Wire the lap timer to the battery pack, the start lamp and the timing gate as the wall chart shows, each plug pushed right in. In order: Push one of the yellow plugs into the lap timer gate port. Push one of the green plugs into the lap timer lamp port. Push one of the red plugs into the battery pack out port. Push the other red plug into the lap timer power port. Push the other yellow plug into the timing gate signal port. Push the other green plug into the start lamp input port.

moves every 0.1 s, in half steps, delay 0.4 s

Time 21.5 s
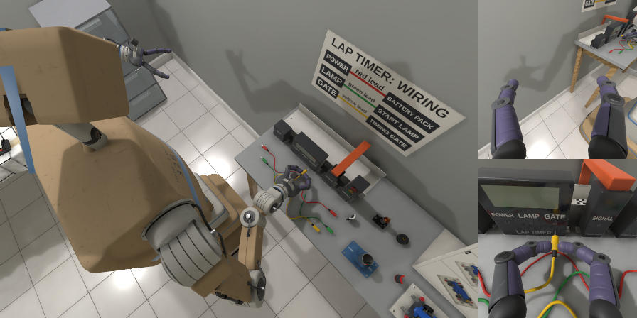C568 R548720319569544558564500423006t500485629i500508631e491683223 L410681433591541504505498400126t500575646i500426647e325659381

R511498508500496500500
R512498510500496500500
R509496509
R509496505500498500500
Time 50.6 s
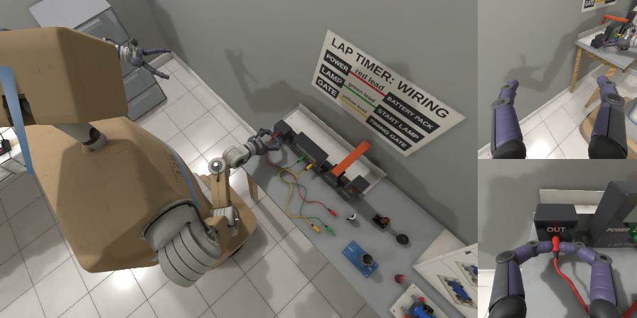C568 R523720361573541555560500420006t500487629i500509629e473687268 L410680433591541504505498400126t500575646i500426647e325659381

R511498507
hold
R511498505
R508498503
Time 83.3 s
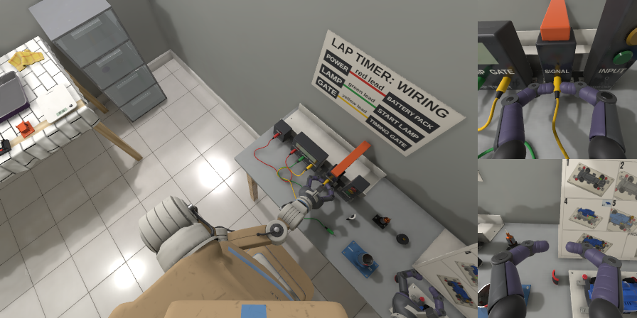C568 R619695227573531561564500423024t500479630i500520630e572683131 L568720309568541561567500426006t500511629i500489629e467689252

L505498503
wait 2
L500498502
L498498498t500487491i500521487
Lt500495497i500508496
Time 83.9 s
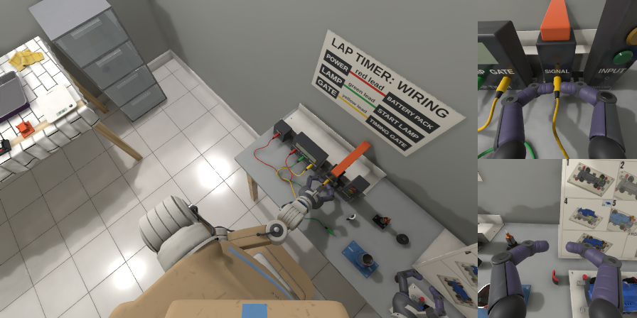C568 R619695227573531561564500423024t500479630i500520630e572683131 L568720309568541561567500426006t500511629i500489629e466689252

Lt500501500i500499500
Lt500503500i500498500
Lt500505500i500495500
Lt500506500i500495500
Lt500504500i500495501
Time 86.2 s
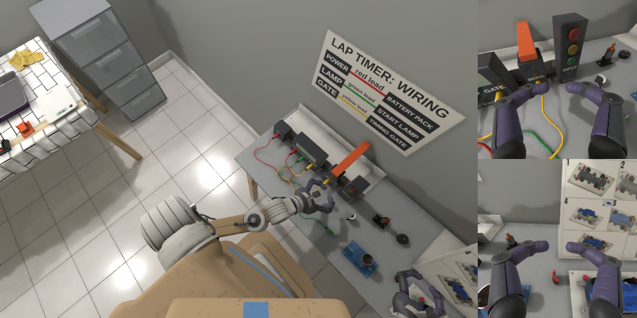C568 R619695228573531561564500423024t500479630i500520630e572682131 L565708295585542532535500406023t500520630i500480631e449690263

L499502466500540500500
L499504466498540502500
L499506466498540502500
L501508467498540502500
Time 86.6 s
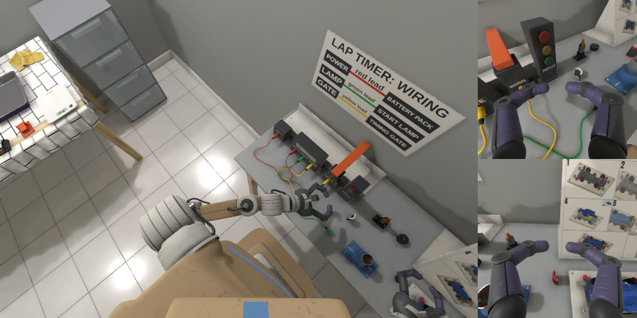C568 R619695228573531561564500423024t500479630i500520630e572682131 L565707288590542511512501401023t500520630i500480631e444688275

L501508467498538500500
L502512469500538500500
L504516469500540502500
L504518469500540502500
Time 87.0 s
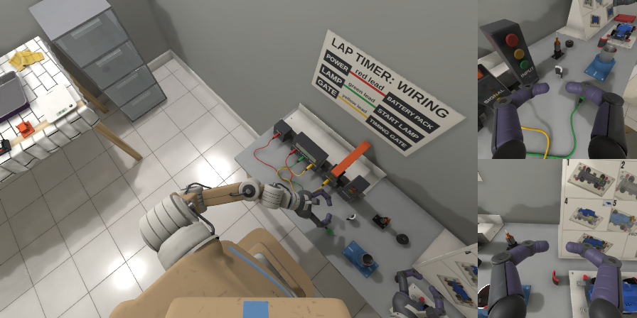C568 R619695228573531561564500423024t500479630i500520630e572682131 L565709279589543483481501402023t500520630i500480631e447684287

L504520471500538502500
L505526475500538502500
L503530477500536502500
L502530484500522500500
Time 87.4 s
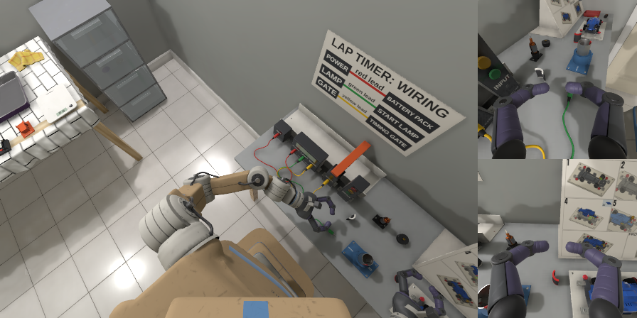C568 R619695228573531561564500423024t500479630i500520630e572682131 L566712272581543460455501411023t500520630i500480631e454681295

L501526490
L499514494
L498504498
hold
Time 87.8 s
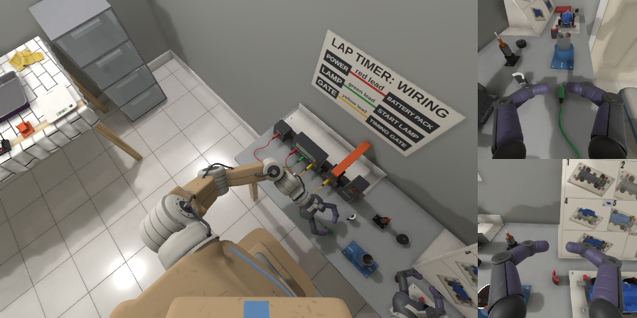C568 R619695228573531561564500423024t500479630i500520630e572682131 L566717267568544442435501424023t500520630i500480631e467677300

hold
hold
L499510496498498502500
L501522494
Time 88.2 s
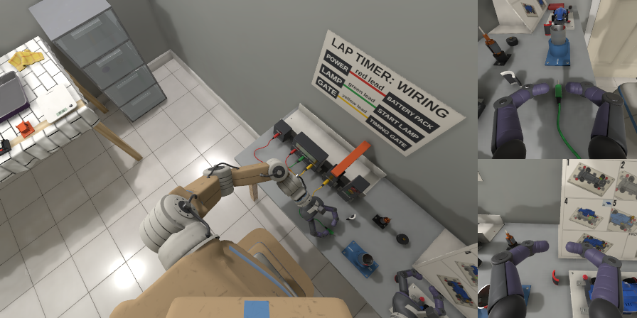C568 R619695228573531561564500423024t500479630i500520630e572682131 L567722265564544437430501429023t500520630i500480631e469677300

L499526494
L497524496
L498520498
L500512500
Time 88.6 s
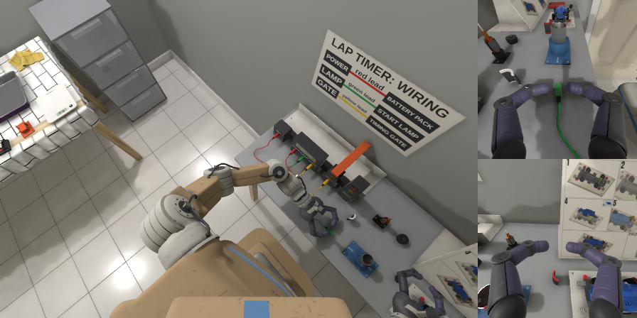C568 R619695228573531561564500423024t500479630i500520630e572682131 L567724265565544437430500428023t500520630i500480631e470677300

L498506500
hold
Lt500494500i500505500
hold
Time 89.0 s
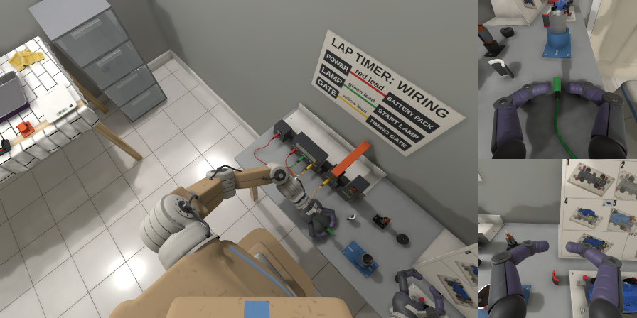C568 R619695228573531561564500423024t500479630i500520630e572682131 L567728264565544437430500428023t500520630i500480631e471678298

hold
Lt500497500i500505500
Li500505500
Lt500498500i500505500
Lt500497500i500505500
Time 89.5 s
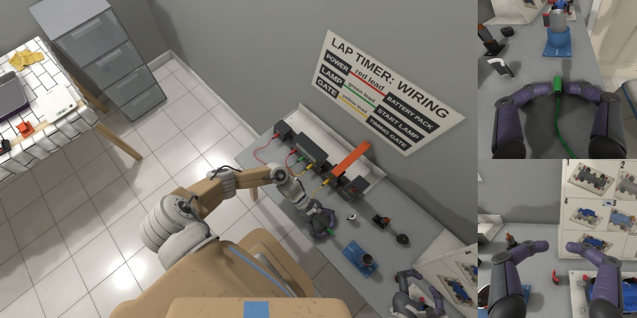C568 R619695228573531561564500423024t500479630i500520630e572682131 L567729264565544438431500428017t500517630i500483630e472678298

Lt500496500i500500501
Lt500498498i500505497
Lt500492494i500515490
Lt500486490i500524482
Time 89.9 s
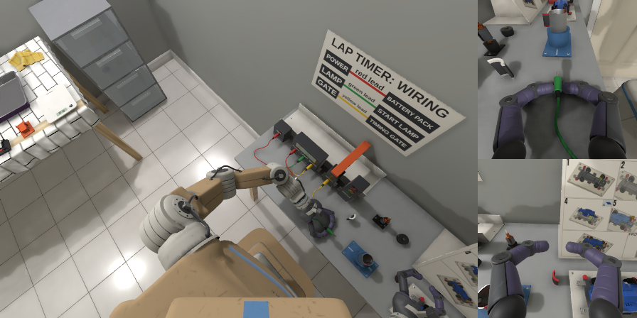C568 R619695228573531561564500423024t500479630i500520630e572682131 L567729264565544438431500428010t500514630i500488631e472678298

Lt500485490i500524482
Lt500484490i500525482
Lt500483489
hold
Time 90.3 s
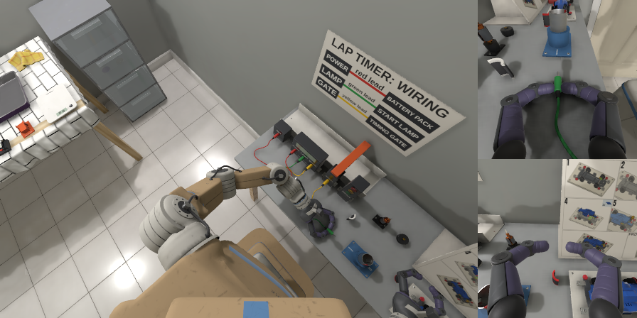C568 R619695228573531561564500423024t500479630i500520630e572682131 L567729264565544438431500428007t500513629i500489630e472678298

hold
hold
Le499494510
Le500490516
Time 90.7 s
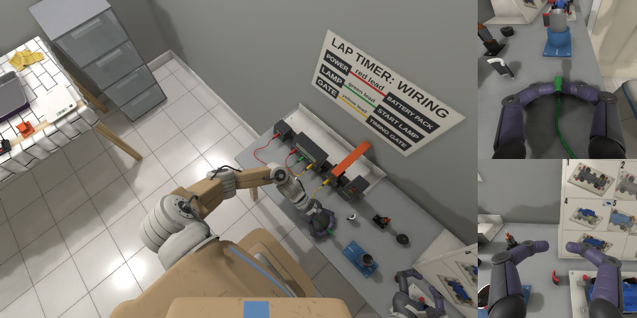C568 R619695228573531561564500423024t500479630i500520630e572682131 L567729264565544438431500428006t500513629i500490630e472678298

L498498500e500490516
L498480502e494490515
L501460504500498500500e486492516
L501440510498490498500t500487491i500522485
L502436516496480501500t500490494i500517490
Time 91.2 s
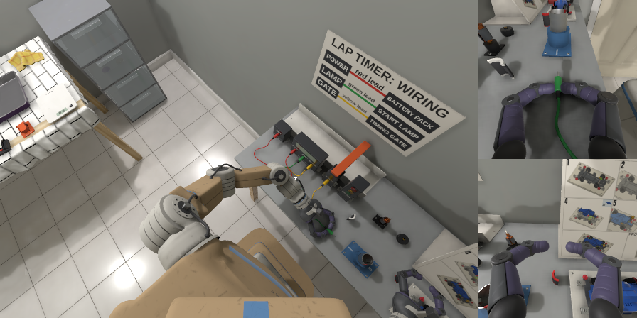C568 R619695228573531561564500423024t500479630i500520630e572683131 L567729264565544438431500428006t500512629i500490630e472677300

L503444518494472501500t500493496i500513493
L503456520494468499500
L501466522494464499500t500492495i500514492
L501472520494462499500
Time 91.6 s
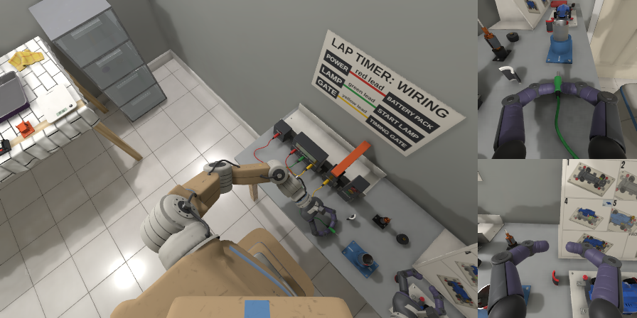C568 R619695228573531561564500423024t500479630i500520630e572683131 L567722266567544440433499426006t500512629i500490630e468676303

L503480518492462499500t500490493i500516489
L503486518492464499500t500492495i500514492
L503492518494464499500t500490493i500516489
L503494518494462499500t500492495i500514492
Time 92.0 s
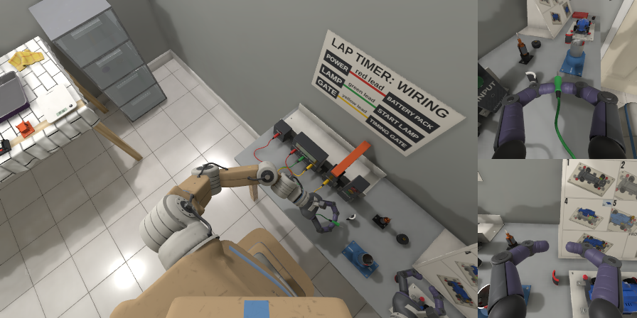C568 R619695228573531561564500423024t500479630i500520630e572683131 L568713270577542452448496414006t500513630i500490630e458678300

L500498516494462499500t500490493i500516489
L502500516494462499500t500488492i500519487
L502504516494462501500t500486491i500521485
L504508514494462501500t500485490i500523483
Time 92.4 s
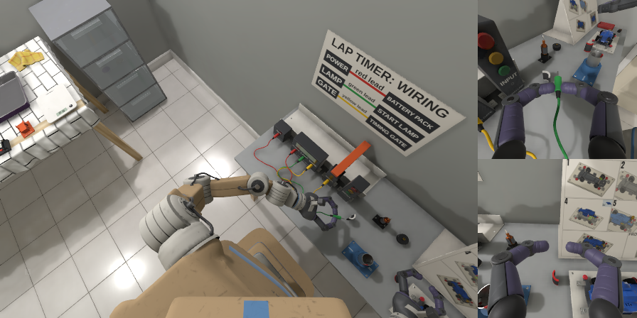C568 R619695228573531561564500423024t500479630i500520630e572683131 L569710275588540474476491403006t500513630i500490630e451683293

L504510512494462501500t500483488i500526480
L504512512496462501500
L504512512496462499500
L506514513494462499500e529506431
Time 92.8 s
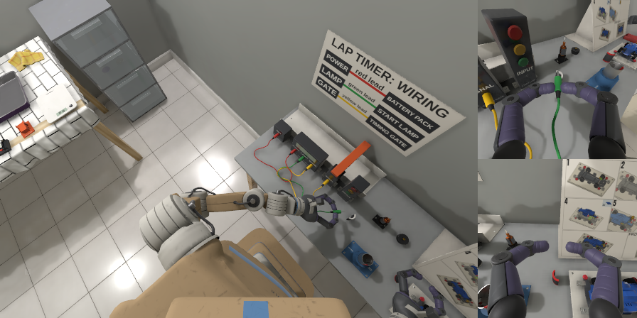C568 R619695228573531561564500423024t500479630i500520630e572683131 L570710280592539497503486401006t500512630i500490630e448687281

L508516511494462501500
L508520511496462501500
L510520511496464501500
L514518512496464501500
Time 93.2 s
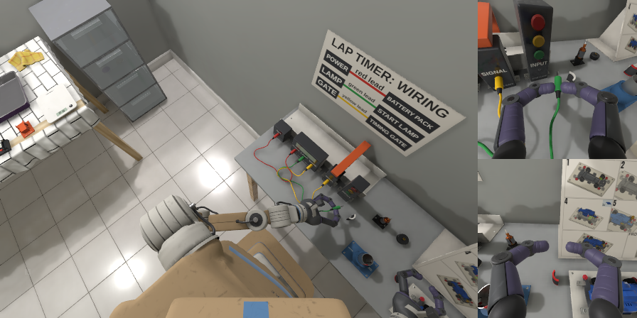C568 R619695228573531561564500423024t500479630i500520630e572683131 L571713283589540520529481406006t500512630i500490630e451690266

L518516514496476501500
L518512514e535496505
L510506511500498500500t500485489i500524483e519500518
Lt500488492i500519488e507500509
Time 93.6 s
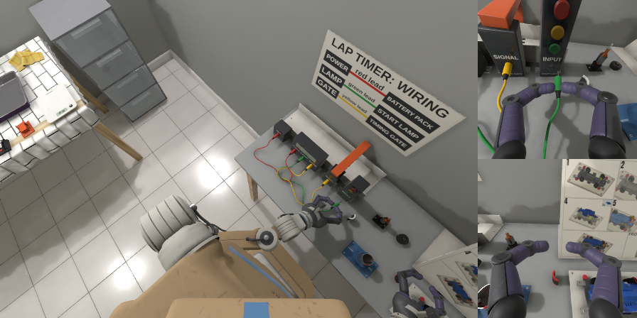C568 R619695228573531561564500423024t500479630i500520630e572683131 L572717287581542540552477418006t500512630i500490630e459690253

Lt500492495i500514492
Li500512493
hold
L500496500
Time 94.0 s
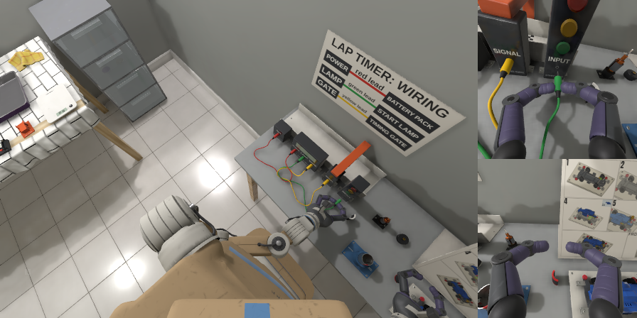C568 R619695228573531561564500423024t500479630i500520630e572682131 L576721290577543548561475425006t500512630i500490630e466689251

hold
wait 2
L503496504497496505500
L507494507495494509500e523498509
L507494507t500491494i500513492e521500517
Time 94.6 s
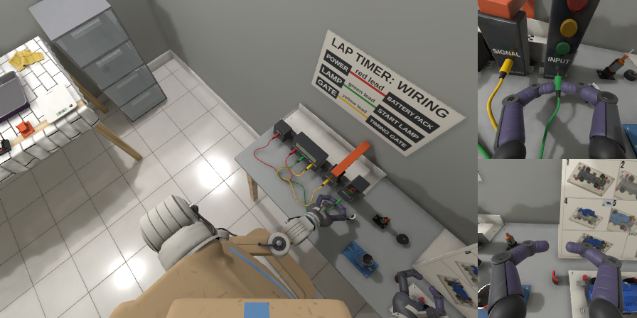C568 R619695227573531561564500423024t500479630i500520630e572682131 L576720290577543548561475425006t500513630i500490630e466689251

L505498507498500502500t500492495i500512493e511500519
L503498508498500500500e508500513
L505496505
L505496505
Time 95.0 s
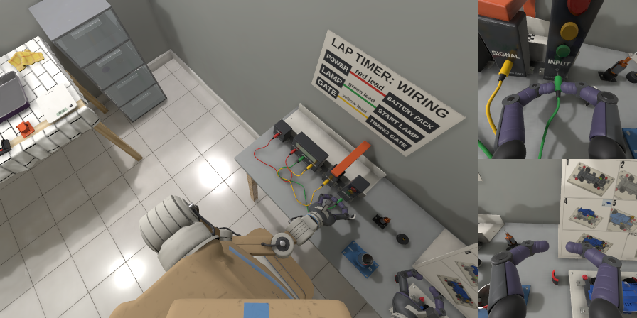C568 R619695227573531561564500423024t500479630i500520630e572682131 L577720290574546549563476427006t500513630i500490630e469689251

L507496507t500492495i500514492
L509498507t500490494i500516490
L509498509t500488492i500519488
L509496509t500486491i500521486
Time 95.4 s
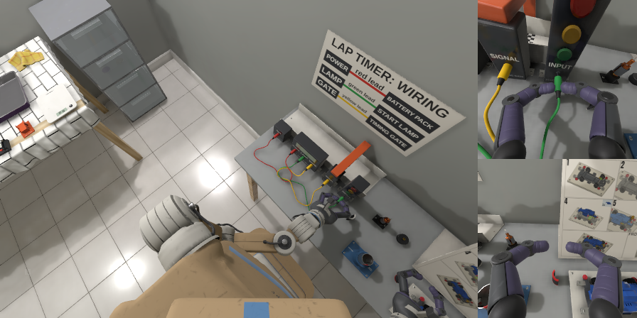C568 R619695227573531561564500423024t500479630i500520630e572683131 L578720292574547549564476427006t500512630i500490630e470689254

L509494509t500485490i500523484
L512494510t500484488i500525481
L512496512
L512494512t500484489
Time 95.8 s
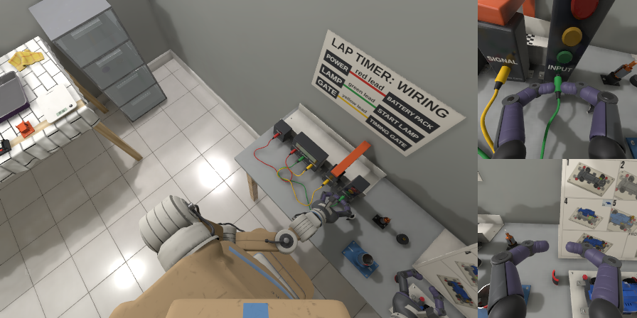C568 R619695227573531561564500423024t500479630i500520630e572683131 L579720293573547549564476427006t500512629i500490630e472689255

L509494509
L509494509
L509496509e508498517
hold
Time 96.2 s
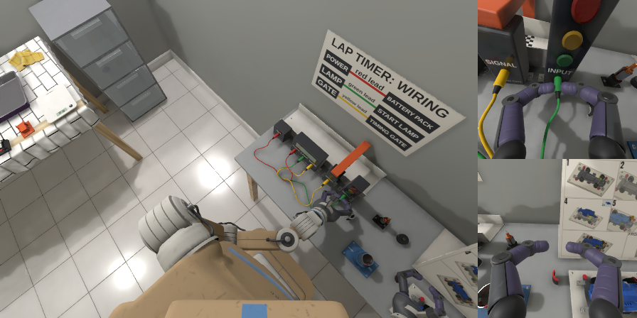C568 R619695227573531561564500423024t500479630i500520630e572683131 L581720294573547549564476427006t500512629i500489630e473688255

hold
L507496507
L503496504
hold
